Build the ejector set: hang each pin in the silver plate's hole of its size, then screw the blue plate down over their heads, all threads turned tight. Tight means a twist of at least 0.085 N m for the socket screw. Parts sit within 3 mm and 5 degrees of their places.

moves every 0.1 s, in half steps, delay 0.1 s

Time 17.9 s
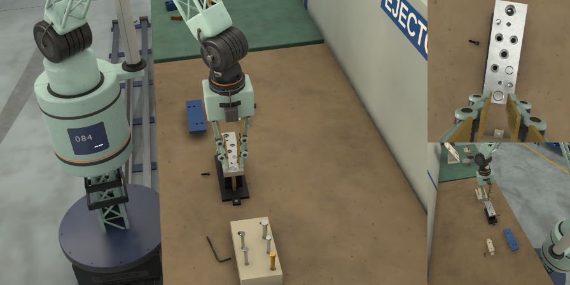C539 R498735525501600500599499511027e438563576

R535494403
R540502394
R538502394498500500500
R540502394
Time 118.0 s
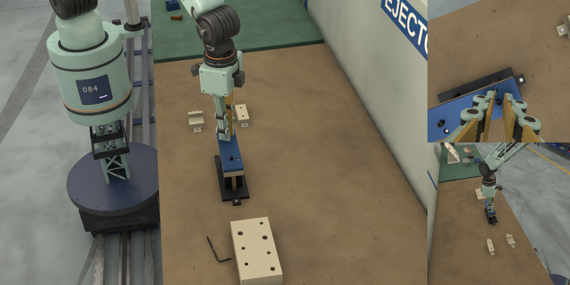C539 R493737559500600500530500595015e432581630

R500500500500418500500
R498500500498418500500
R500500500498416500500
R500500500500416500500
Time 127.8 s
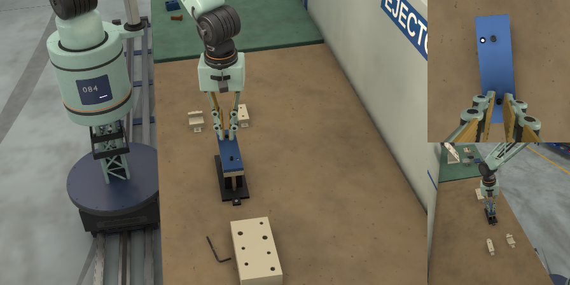C539 R493737559500600500400500506015e432581630

hold
R500500500500500500485
hold
hold
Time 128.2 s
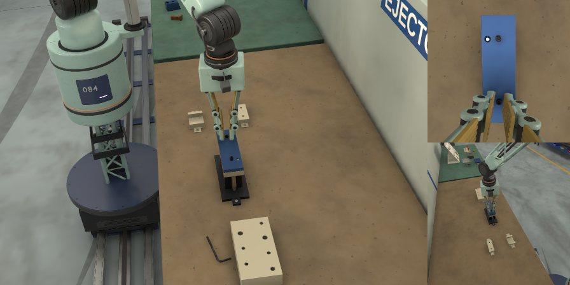C539 R493737559500600500400500503015e432581630

hold
hold
R500500500
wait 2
R500500500500534500500
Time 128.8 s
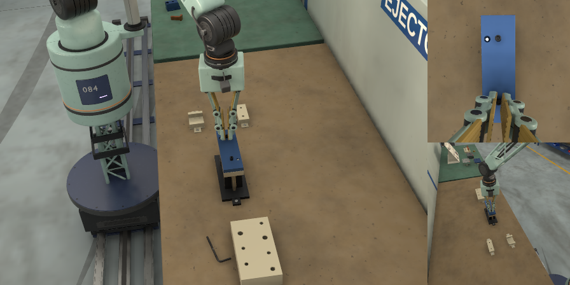C539 R493737559500600500400500504008e432581630

R500500500500566500500
R500500500500580500500
R500500500500580500500
R500500500500580500500
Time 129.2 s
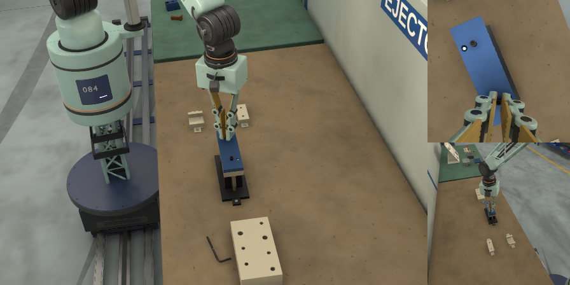C539 R493737559500600500412500548008e432581630

R500500500500580500500
R500500500500580500500
R500500500500578500500
R500500500500578500500
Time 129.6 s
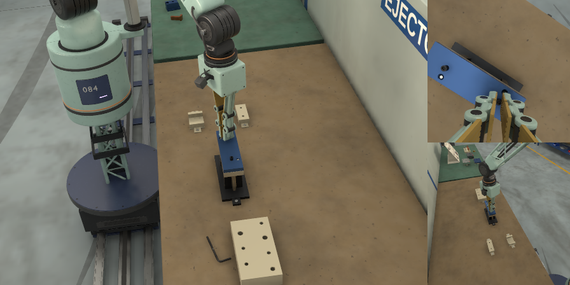C539 R493737559500600500454500589008e432581630

R500500500500580500500
R500500500500580500500
R500500500500580500500
R500500500500580500500
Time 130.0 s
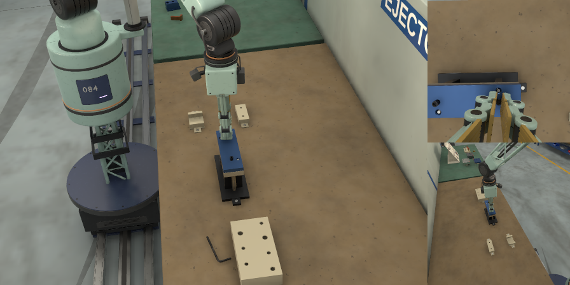C539 R493737559500600500512500599008e432581630

R500500500500580500500
R500500500500580500500
R500500500500578500500
R500500498500578500500
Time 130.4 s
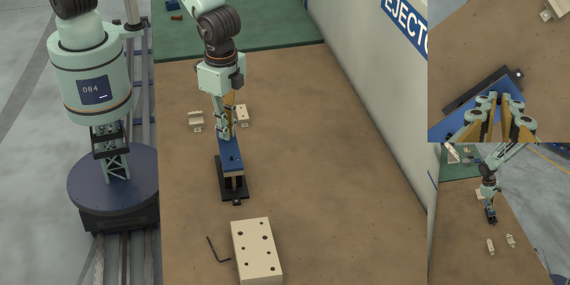C539 R493737559500600500566501575008e432581630

R500500498500580500500
R500500500500580500500
R500500500500578498500
R500500500500578498500
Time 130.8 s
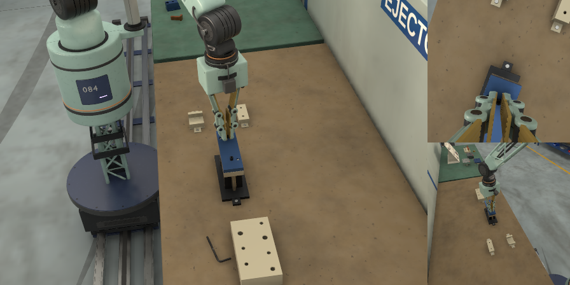C539 R493737559500600500597500526008e433581630

R500498498500580500500
R500498498500580500500
R500498498500580500500
R500498500500580498500
